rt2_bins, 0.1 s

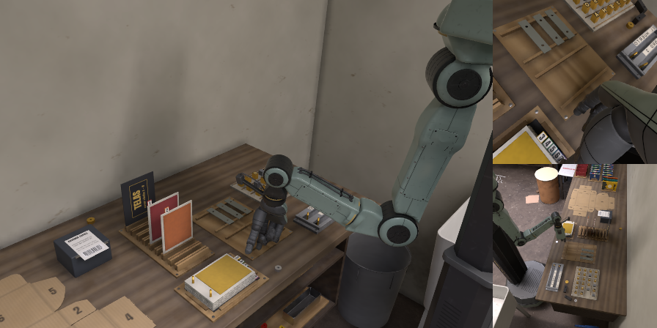R 378 301 70, -16 51 -84, 43 -74 -53, 63, tips 19 2 150, 25 114 152, 7 53 112, -13 48 79. Base. Camera -426 928 899, 71 -51 -48, -57 -82 3

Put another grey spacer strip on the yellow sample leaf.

0 128 128 128 128 128 128 71 128 128 128 127 129 129 129 127 128 128 128 128 128 128 128
